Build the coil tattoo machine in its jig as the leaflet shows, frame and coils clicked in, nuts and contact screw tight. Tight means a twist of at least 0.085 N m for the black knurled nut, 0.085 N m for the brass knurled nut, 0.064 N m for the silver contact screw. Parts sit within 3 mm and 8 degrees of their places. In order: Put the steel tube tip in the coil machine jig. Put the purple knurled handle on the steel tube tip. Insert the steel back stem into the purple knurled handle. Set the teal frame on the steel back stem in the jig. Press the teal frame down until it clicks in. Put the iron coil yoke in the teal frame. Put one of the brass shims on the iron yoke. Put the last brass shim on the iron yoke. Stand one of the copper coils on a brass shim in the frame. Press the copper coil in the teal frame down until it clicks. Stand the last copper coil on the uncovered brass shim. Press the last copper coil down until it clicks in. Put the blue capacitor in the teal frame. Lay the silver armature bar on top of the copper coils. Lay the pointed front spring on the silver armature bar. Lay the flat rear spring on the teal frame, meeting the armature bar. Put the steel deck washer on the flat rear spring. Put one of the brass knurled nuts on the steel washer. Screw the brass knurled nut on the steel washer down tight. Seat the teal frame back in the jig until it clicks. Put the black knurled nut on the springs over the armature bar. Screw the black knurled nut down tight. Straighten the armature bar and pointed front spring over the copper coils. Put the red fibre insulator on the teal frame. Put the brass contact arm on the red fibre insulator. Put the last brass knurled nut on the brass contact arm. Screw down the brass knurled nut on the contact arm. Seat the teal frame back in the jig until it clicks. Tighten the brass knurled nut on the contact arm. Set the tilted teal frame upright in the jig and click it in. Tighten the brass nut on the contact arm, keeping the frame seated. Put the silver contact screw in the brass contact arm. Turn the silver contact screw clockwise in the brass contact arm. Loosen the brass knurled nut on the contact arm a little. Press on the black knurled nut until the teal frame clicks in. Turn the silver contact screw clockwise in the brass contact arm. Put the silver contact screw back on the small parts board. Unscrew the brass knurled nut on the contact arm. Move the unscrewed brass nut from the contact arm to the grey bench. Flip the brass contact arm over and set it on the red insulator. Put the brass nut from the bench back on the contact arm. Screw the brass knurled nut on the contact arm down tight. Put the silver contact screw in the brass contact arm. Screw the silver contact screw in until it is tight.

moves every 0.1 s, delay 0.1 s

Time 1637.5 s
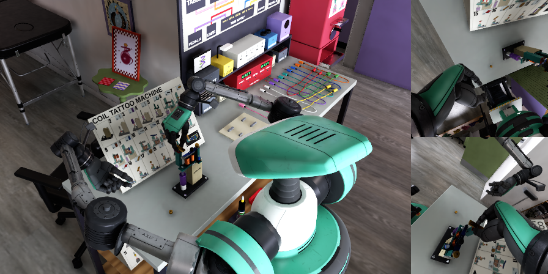C541 R474711486500600492431494428000t515535624i516557625m506545562r490543556l478542551e566692511 L436713447593526475520405477011t515472624i515435626m507457574r490459566l479461560e440675381

hold
R501500500
R500501500
R500502500
R500502500
hold
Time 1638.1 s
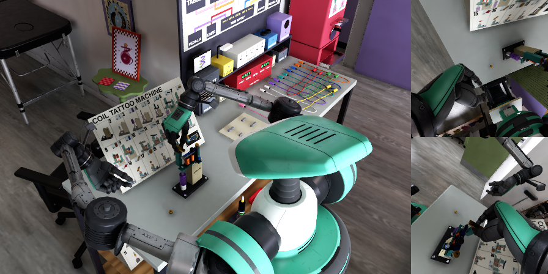C541 R474712487500600492431494428000t515535624i516557625m506545562r490543556l478542551e566692511 L436713447593526475520405477011t515472624i515435626m507457574r490459566l479461560e440675381

R500501500
hold
R500502500
hold
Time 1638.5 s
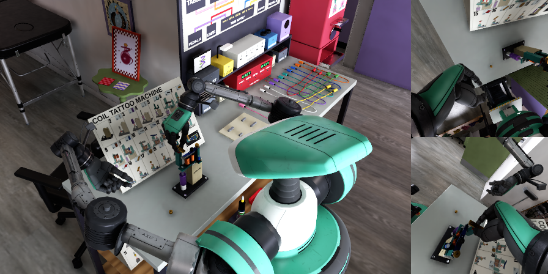C541 R474712487500600492431494428000t515535624i516557625m506545562r490543556l478542551e567693511 L436713447593526475520405477011t515472624i515435626m507457574r490459566l479461560e440675381

R501502500
hold
R501501499
R500501499
